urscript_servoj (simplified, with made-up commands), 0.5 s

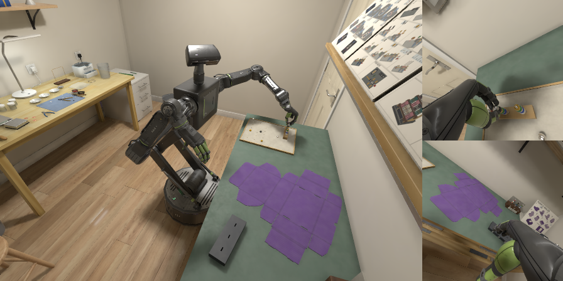R joints -25 68 82 128 94 -110 18, 255 -441 251, 0 0 -100, 100 0 0, 96, tips 15 -12 123, 21 106 124, 4 106 125, -13 107 122, -28 104 102. L joints 109 52 -116 96 63 -68 81, 572 324 100, 0 1 -100, -87 -49 0, 7, tips 15 -34 125, 23 -57 125, 6 -55 125, -10 -42 58, -21 -41 52. Torso joints 355. Base. Camera 588 -1036 835, -32 73 -60, 89 45 6
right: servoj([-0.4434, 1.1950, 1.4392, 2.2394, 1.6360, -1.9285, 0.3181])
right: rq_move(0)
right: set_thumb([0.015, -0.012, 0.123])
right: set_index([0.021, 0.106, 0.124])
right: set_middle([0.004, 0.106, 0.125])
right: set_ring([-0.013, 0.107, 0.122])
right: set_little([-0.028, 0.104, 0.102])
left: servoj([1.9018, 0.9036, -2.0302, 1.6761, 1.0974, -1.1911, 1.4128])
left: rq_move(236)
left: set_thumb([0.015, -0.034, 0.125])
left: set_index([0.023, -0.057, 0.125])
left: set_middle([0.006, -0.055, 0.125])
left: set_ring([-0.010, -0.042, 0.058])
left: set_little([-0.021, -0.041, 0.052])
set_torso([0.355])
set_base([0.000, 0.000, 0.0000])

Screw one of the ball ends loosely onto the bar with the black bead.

right: servoj([-0.4437, 1.1946, 1.4384, 2.2403, 1.6349, -1.9277, 0.3178])
left: servoj([1.8420, 1.0492, -1.9537, 1.5512, 1.5894, -0.7907, 0.1928])
left: rq_move(255)
left: set_thumb([0.014, -0.042, 0.122])
left: set_index([0.023, -0.054, 0.124])
left: set_middle([0.006, -0.051, 0.124])
left: set_ring([-0.010, -0.041, 0.059])
set_base([0.000, 0.000, 0.0001])
